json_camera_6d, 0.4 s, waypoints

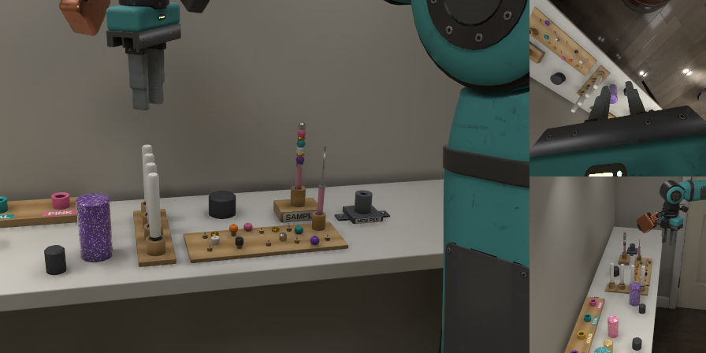R -156 -106 874, -2 94 34, -34 31 -89, 28. Camera 1256, 2 -94 -34
{"arm": {"position": [-0.156, -0.106, 0.874], "rotation": [0.939, 0.133, -0.318, -0.344, 0.310, -0.886], "gripper": 0.028}}

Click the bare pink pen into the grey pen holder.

{"arm": {"position": [-0.081, -0.111, 0.938], "rotation": [0.989, -0.037, 0.146, 0.149, 0.341, -0.928], "gripper": 0.028}}
